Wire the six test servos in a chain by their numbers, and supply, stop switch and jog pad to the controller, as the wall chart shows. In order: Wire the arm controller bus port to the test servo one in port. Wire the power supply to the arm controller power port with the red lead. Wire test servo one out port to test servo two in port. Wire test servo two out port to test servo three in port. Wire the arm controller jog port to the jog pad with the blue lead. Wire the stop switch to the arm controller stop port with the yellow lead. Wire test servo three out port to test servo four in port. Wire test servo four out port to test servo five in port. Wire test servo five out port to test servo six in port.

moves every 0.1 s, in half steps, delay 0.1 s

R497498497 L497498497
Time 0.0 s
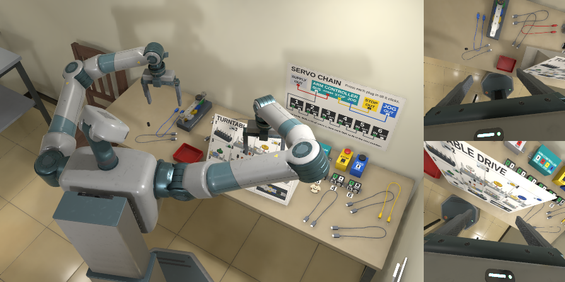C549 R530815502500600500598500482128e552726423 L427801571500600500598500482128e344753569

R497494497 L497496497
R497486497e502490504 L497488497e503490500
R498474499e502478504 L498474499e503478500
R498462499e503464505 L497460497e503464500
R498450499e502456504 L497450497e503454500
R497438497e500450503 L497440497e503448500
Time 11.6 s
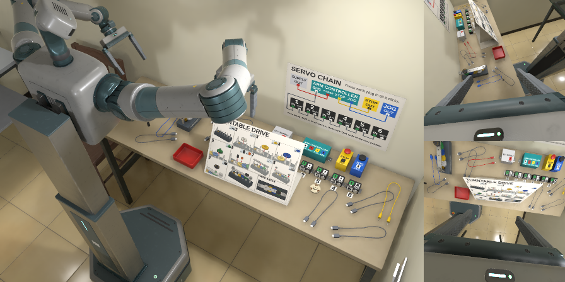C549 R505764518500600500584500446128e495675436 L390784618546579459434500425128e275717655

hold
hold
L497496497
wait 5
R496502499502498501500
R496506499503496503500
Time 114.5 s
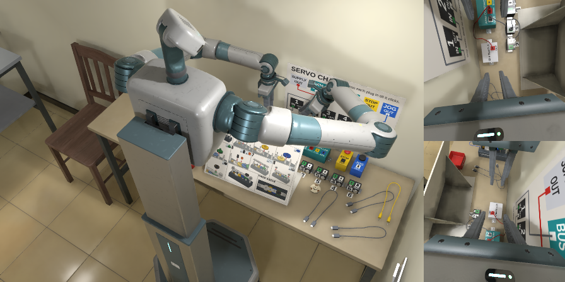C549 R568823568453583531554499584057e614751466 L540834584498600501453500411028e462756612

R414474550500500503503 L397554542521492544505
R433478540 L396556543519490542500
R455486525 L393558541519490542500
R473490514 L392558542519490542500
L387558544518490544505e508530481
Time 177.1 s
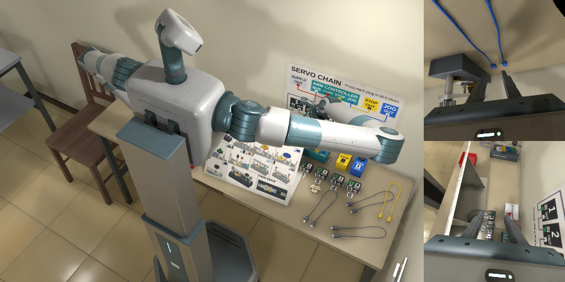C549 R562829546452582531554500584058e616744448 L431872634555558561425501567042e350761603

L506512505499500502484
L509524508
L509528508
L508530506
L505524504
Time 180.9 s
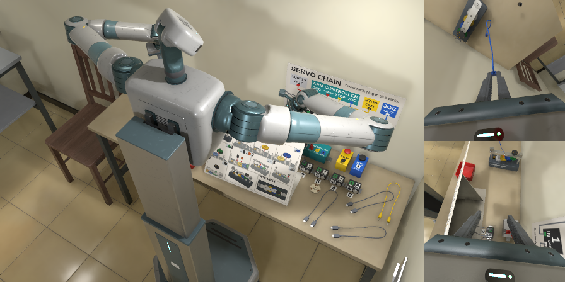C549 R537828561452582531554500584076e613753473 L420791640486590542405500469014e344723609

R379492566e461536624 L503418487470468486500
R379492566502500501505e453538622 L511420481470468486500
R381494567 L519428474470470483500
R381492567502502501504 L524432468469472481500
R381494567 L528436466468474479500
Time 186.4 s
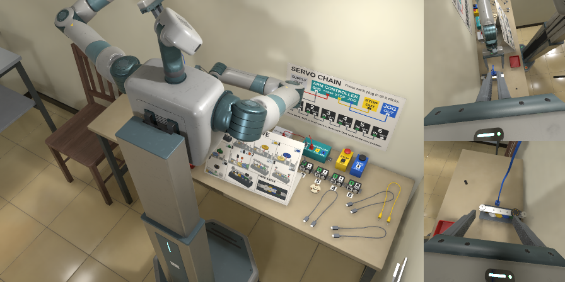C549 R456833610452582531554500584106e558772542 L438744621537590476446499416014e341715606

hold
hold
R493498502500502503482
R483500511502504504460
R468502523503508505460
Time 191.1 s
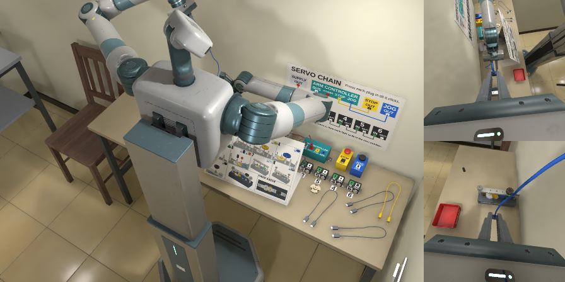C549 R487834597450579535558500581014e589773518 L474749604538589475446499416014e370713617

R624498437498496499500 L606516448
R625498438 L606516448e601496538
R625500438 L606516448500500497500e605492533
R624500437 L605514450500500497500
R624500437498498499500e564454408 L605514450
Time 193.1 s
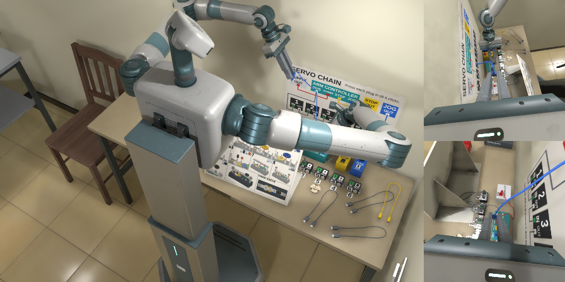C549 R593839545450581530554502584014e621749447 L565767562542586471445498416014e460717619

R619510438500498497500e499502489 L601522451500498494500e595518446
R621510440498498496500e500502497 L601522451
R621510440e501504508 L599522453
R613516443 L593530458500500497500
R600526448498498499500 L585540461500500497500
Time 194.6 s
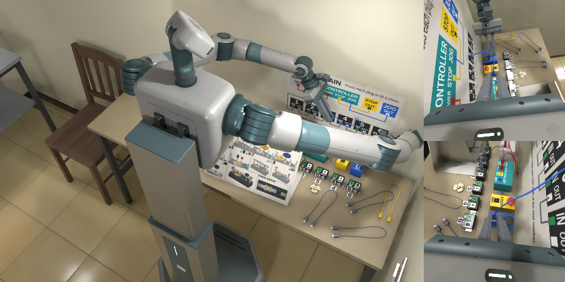C549 R639860522450582528552503585014e618760454 L604816544546583468446498416014e492748592

L496632499500500497500
L494632500500498497500e500580450
L496622499500498497500e504572446
L496608499e507564445
L496588499e507554448
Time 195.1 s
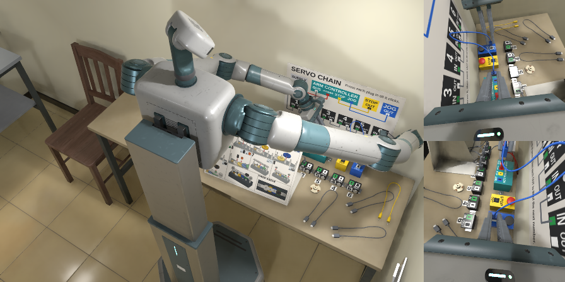C549 R639860522450582528552503585014e618760454 L604848544547582467446498416014e492769581

L496568499e506540455
L497540500
L497522500501500498500
L496508502
L496502499
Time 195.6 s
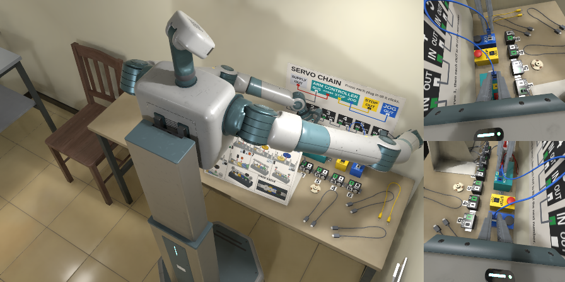C549 R639860522450582528552503585014e618760454 L604860544548582468446499416014e492775576

hold
hold
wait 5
R494496500 L494496500
R492496501 L492496501
hold
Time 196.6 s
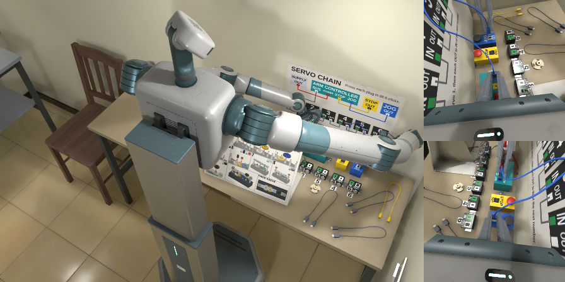C549 R639860522450582528552503585014e618760454 L604861544548581468446499416014e492775576

hold
hold
L496496499
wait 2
R496498499 L497500500
R496502499 L497502500
R496506499500498497500 L496508499498498499500
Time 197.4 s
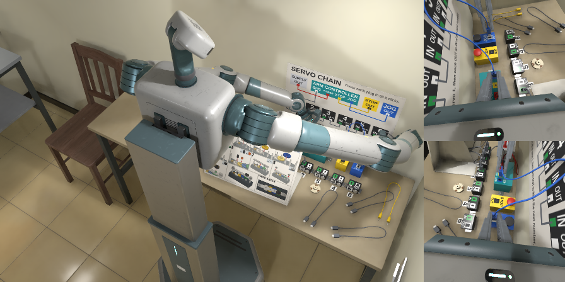C549 R638860522450582528552503585014e618760454 L604861545548582468446499416014e491776576

R497510500 L496510499
R497512500 L496514499
R496514499 L496516499
R496518499 L496518499
R496520499 L497518497
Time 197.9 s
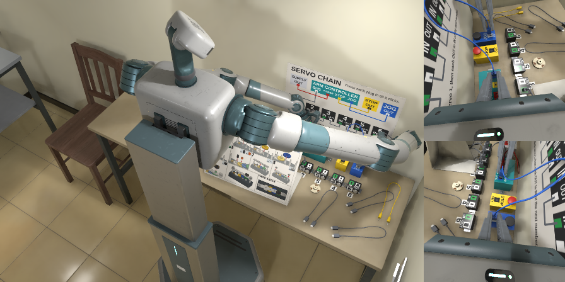C549 R638863522451583527551502586014e617762455 L604864545549581468446499416014e491778574

R494520500 L496518499
R494520500 L496518499500500500500
hold
R494508500
R494504500 L496502499
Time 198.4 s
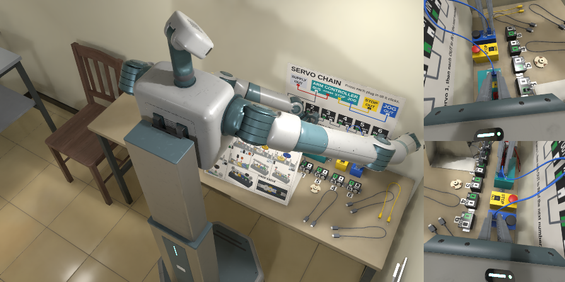C549 R638866522450582527551502586014e616765458 L603866545550580467446499416014e491780572

R496500499 L496498499
R496498499 L496496499
R496496499 L496494499
Re501496508
hold
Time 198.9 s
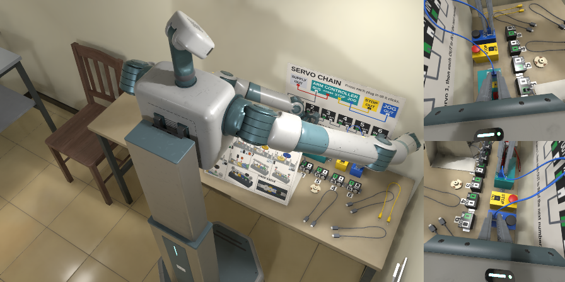C549 R638866522450582527551503586014e617764457 L604866545549581467446499416014e491779573

hold
hold
hold
R496496499500500500514 L496494499500500500514
R496496499500500500509 L496494499500500500509
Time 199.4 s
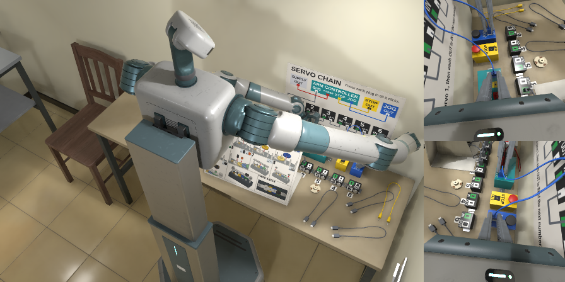C549 R638866522451583527551502586014e617763457 L604866545549581468446499416014e491779573

hold
hold
hold
hold
L494498500
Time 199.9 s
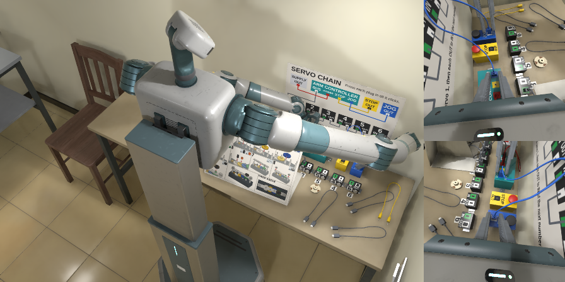C549 R638865522450583527551503586023e617763457 L604866545549581468446499416023e491779573

hold
R498494499 L494496500
R500488497 L492488501
R504474495 L485476506
R509456492 L478460510
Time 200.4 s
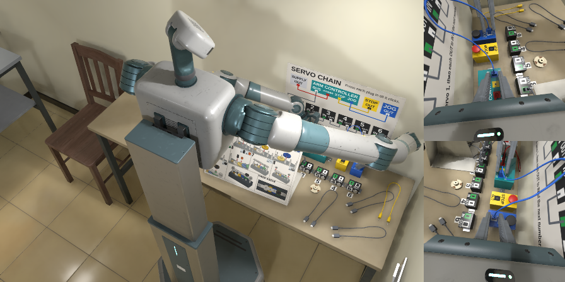C549 R639865522450583527551503586023e617762456 L603865545549581467446499416023e490778575

R515438489498502499500 L470442517501500498504e476468560
R517422486498506496500 L465418520e471452575
R515414479495512493503 L461402519500500500511e469442578
R511410475493518489500 L463390510e473438569
R505414473492524485500 L464390496500502503514e481438557
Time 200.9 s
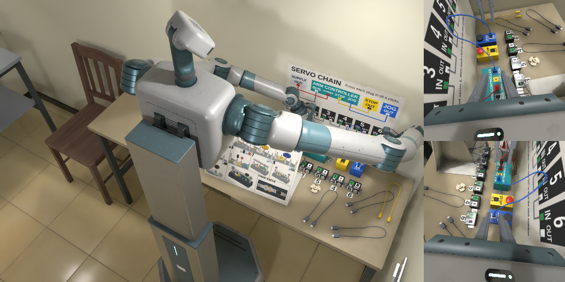C549 R643850519454585527555503583026e621751444 L597850549550581468447500415038e483768591

R496422471489530483500 L467400480e490442544
R493436468485534480503 L469420469502502501507
R493450465483536480500 L473442464
R498468462480534480500 L476464467
R502488457477534481500 L482480477
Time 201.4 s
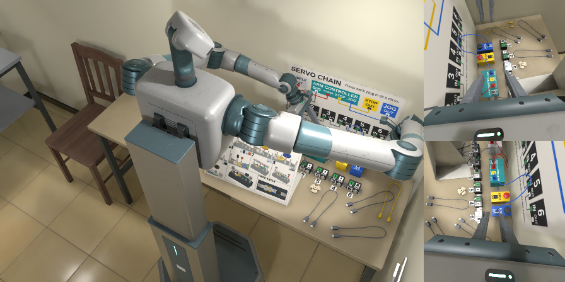C549 R642836512474593526574502568029e620737426 L591832544549582469446500416059e481758599

R507508454474532481503 L489492485
R511524449474532481500
R514534446471532481500 L495498496
R516538443470532483500
R515540442469530484503
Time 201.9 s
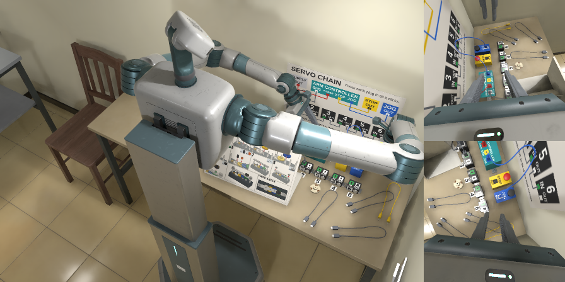C549 R645839503491599514587501549032e619735423 L589831542549582469446500416059e481758599

R515538445469530484500
R512536445468530486500e507516535
R512534445466530487500e510516545
R512534445465528489503e509522549
R509534445464528490500
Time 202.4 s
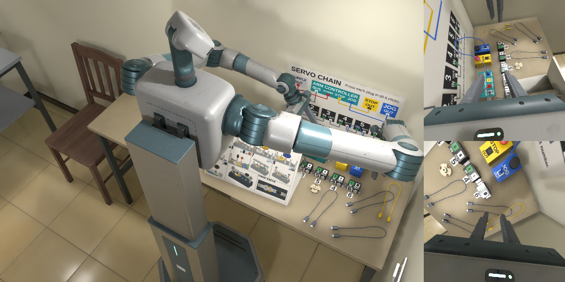C549 R648848490502599490596501527035e620737428 L589831542548582469446500416059e481758599

R508532444462528492500
R509530445461528494500
R512528448463528495503
R516526453463528498500
R522522455463528498500
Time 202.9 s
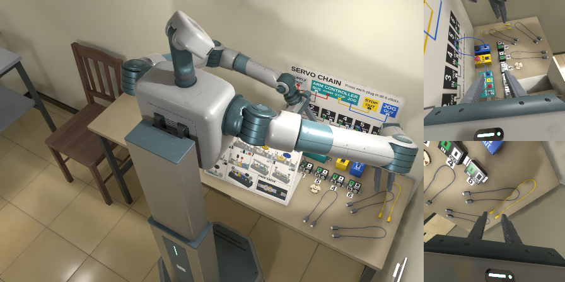C549 R652856477501592460600501504041e622746442 L589831542548582469446500416059e481758599

R526520459462526499500
R526520462463526500503
R525522464467522501500
R520526464473518501500
R511532462480514502500
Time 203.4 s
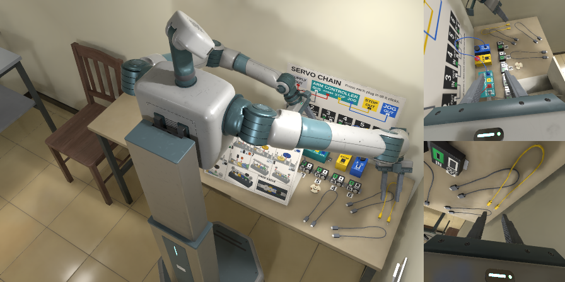C549 R658862469489578438599500484044e619758462 L589831542548582469446500416059e481758599

R504536464487508500500
R499536467493504499500
R495530475
R493522481
R493512489
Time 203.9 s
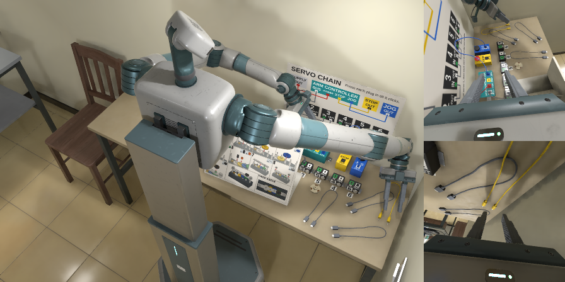C549 R659869463485572433598500478044e614767468 L589831542548582469446500416059e481758599

R495506493
hold
hold
hold
R495502496504500498492
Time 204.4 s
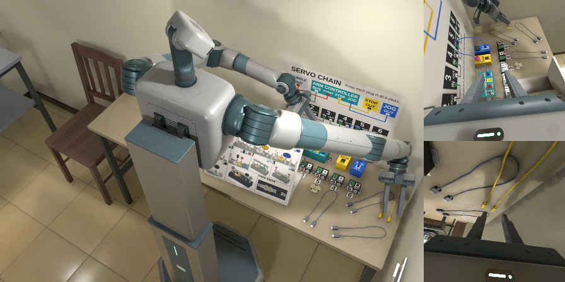C549 R659872461485572433598500478044e614768468 L589831542548582469446500416059e481758599

R495510493507502498482
R493522489510504498500
R492530488510504501500
R493530489508504499500
R494524492
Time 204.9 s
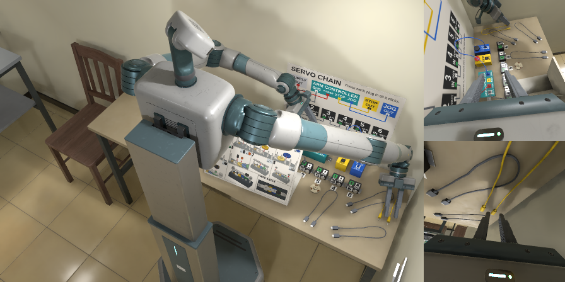C549 R658876460484576437597500476026e614769466 L589831542548582469446500416059e481758599

R495514496
R494506498
hold
R496498499
R496498499500500500474
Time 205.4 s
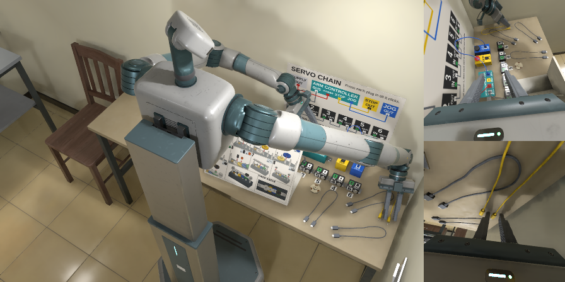C549 R658879459484577438597500476026e612772467 L589831542549582469446500416059e481758599

hold
hold
hold
hold
hold
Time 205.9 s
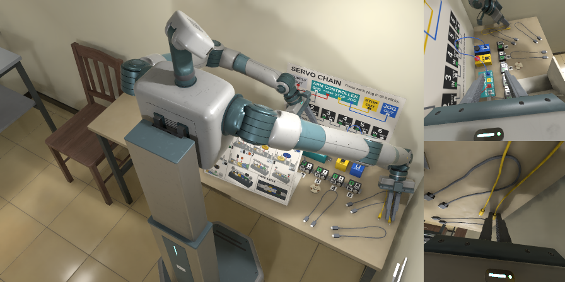C549 R658879459484577438597500475010e612773468 L589831542549582469446500416059e481758599

R497492500
R497482503
R496464507501498498500
R495446509501496498500e528448469
R492424506504494498500e538426448
R488406505507490501500
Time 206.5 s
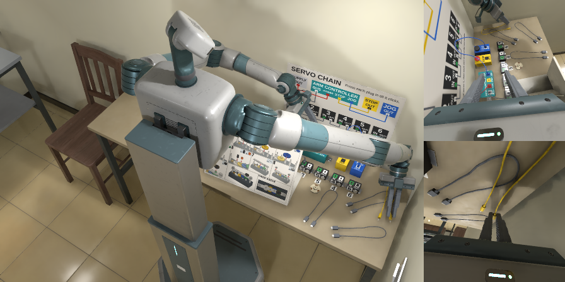C549 R658872461487577438598499478010e617763460 L589831542548582469446500416059e481758599

R482392500511486499500
R477384496514480499500
R474376491516478500500
R472370490517474501500
R471366488517474501500
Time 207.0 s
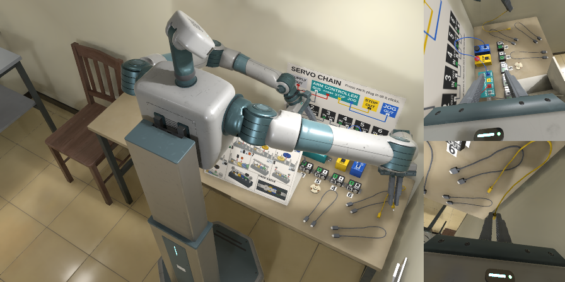C549 R654847460497584446600499493010e621741435 L589831542548582468446500416059e481758599

R469366490520472501500
R468366489522472502500
R468366489522472502500
R468366489522472505500
R466366490523472506500
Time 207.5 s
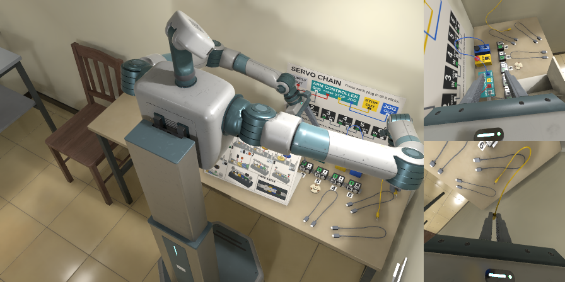C549 R648821458506591459599499513010e617728414 L589831542548582468446500416059e481758599

R466366490525472508500
R467366493525472508500
R466368497524472509500e455480429
R462372505524472509500e462492445
R459382523525472511500
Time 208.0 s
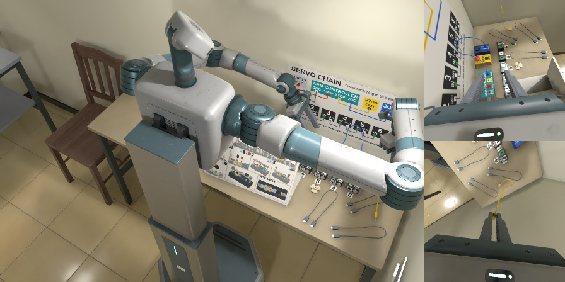C549 R641793457508597478594499533010e606719394 L589831542548582468446500416059e481758599

R457392542525470513500
R452408567524470515500
R448418590526470516500
R444428607526472516500
R442432616524472518500 L497498500502500501504
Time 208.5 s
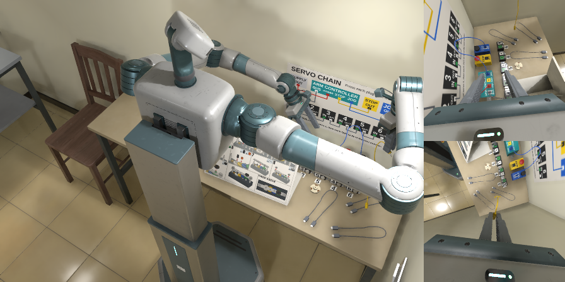C549 R632772470502600498585500553010e603719391 L589831542548582469446500416059e481758599

R440434619523472519500 L493494499
R440434619525470521500 L487492497500500500510
R438434618525470521500 L475486495
R436434616525472523500 L465482492500500500517
R436434614522472524500 L469482484
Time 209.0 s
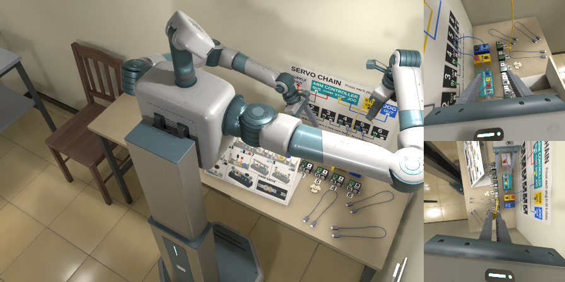C549 R620757496486598515571500571010e613718405 L587830542548582469446500416087e480758600

R439436610521474525500e535490589 L480490478500500500513
R446444598519476521500e530488583 L499504470500500500500
R456452581516480518500e524488575 L514514468500500500505
R467464558510486513500e516490555 L523518470
R476474538508490509500e510496537 L523516475
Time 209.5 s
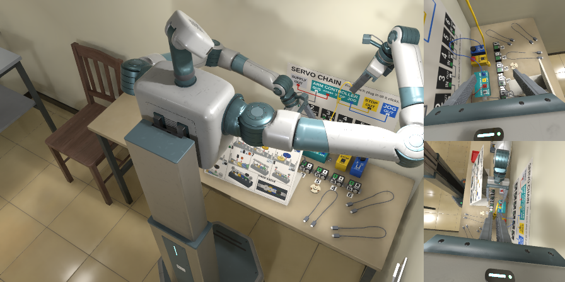C549 R609745518467591523557500582010e620716423 L586830537548582469446500416108e480758600

R483484520 L516510484
hold
hold
L497496500
hold
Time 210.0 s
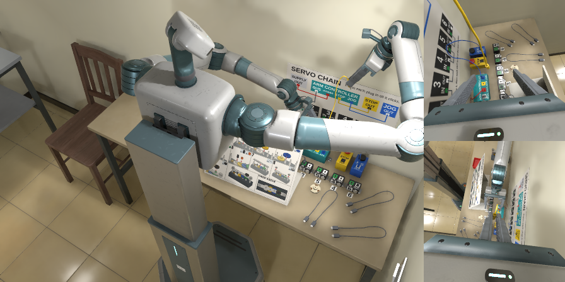C549 R607743522463590524554499584010e621716428 L589832534548582469446500416108e483760596

hold
hold
hold
hold
hold
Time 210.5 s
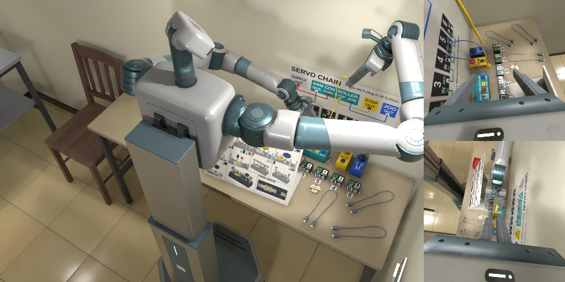C549 R607743522463590524554499584010e621716428 L589832534548582469446500416108e483760596

hold
hold
hold
hold
hold
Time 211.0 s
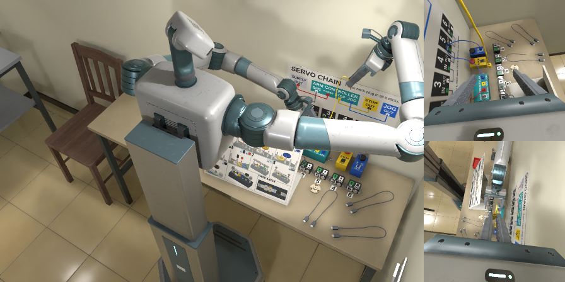C549 R607743522463590524554499584010e621716428 L589832534548582469446500416108e483760596

hold
hold
hold
hold
hold
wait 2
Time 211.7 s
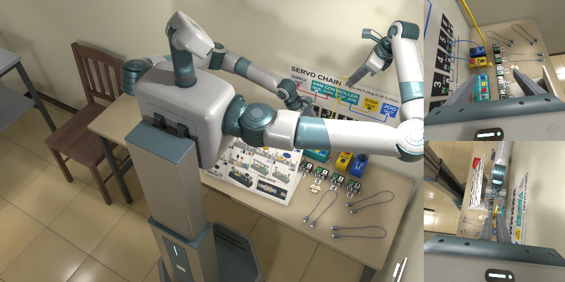C549 R607743522463590524554499584010e621716428 L589832534548582469446500416108e483760596

L507502495500500500478
L519506493501500498460
L534508487500500497460
L543510483498500496460
L542508481
L533506483
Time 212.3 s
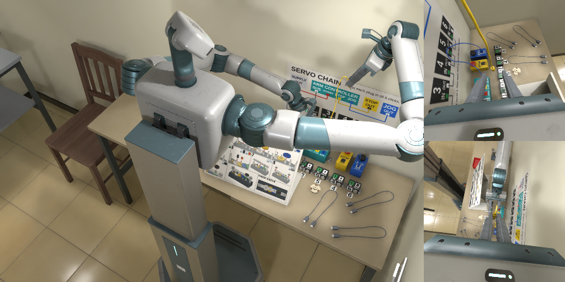C549 R607743522463590524554499584010e621716428 L595834532549581468446500416029e488762590

L520500488
L508498494
Le508494494
hold
hold
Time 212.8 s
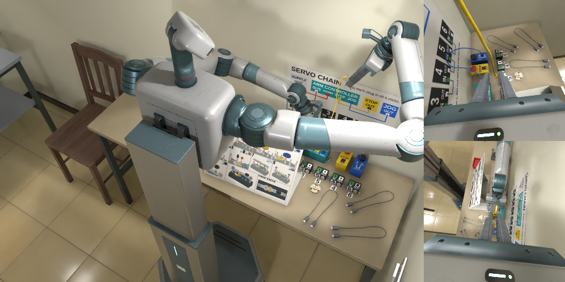C549 R607743522463590524554499584010e621715428 L599834530549581468446500416029e491761588

hold
hold
L497498500501500498471
hold
hold
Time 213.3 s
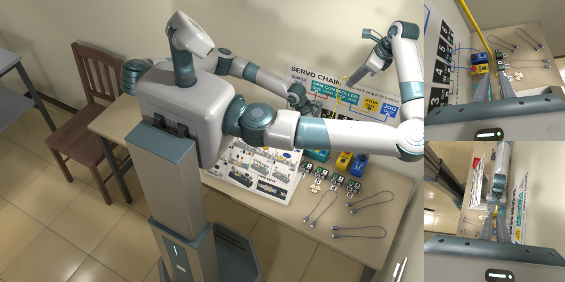C549 R607743522463590524554499584010e621715428 L599834530550581468446500416014e491761588

hold
L497496497
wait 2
R499510502502500501500
R502524501500500503500 L496498502
R505548504503500505500 L495498509
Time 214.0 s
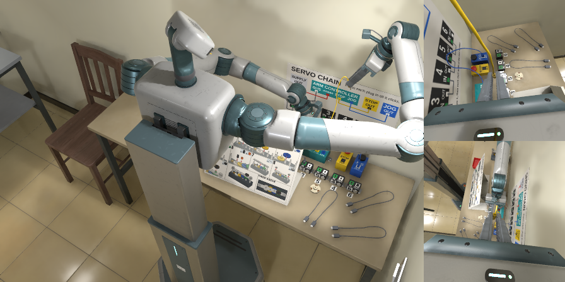C549 R607744522463590524554499584010e621716428 L599834530550581469446501416010e491761588

R509568505505500507500 L496500520
R514592509508500509500 L495506537
R518610510507500511500 L495514553500500503500
R519624511508500512500 L494530563
R521628512508500512500 L494546566502500504500
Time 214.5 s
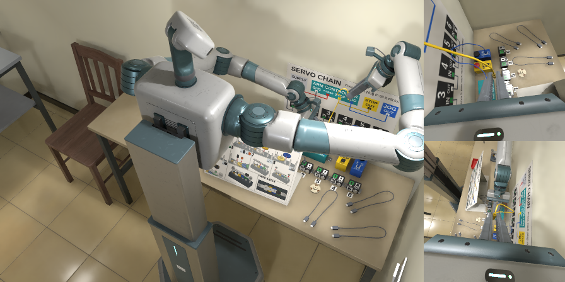C549 R611766524455585528553500585010e620722424 L599837539549581469446500416010e488762590

R522630511511502512500 L494564557503498503500
R522628511511502512500 L494574542503498503500
R521630510509502511500e503532515 L494576523
R521630510509500511500e505536528 L495570512
R522630511508500512500e506544539 L496558505503500500500
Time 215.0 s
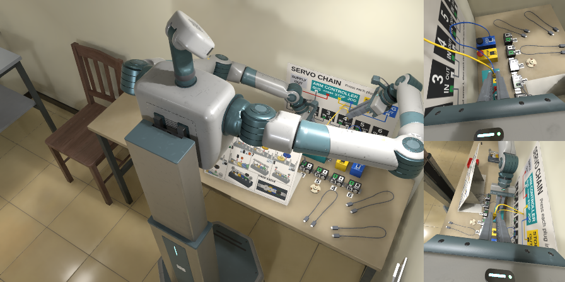C549 R616795527447578534554499584010e621729425 L599852547547583470446500416010e487770586

R522630511508500512500e507552548 L496542502
R521630512508502512500 L496526499
R521628512509502511500 L496514499
R521628510509502511500
R519628508509500511500
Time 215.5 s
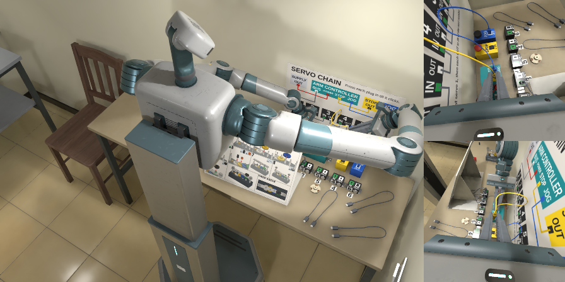C549 R622824530439569539554499584010e621743436 L599859548548583471446501416010e487774583

R515628507507500511500e487588581
R510622506507500511500e481592585
R506612505505502507500e477584580 L497496500
R500598503505502504500
R497574500
